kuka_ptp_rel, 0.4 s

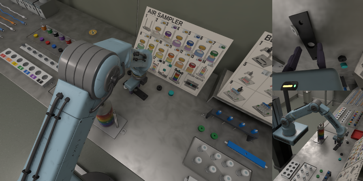R joints -8 52 -1 84 -12 51 90, 650 78 26, 0 0 -100, 99 -13 0, 46. Torso joints 552. Base. Camera 285 -125 664, 45 26 -86, 55 -83 4

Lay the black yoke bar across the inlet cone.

PTP_REL {A1 -0.04, A2 0.70, A3 -0.01, A4 0.51, A5 0.51, A6 -1.45, A7 0.38}
GRIP(26.8)
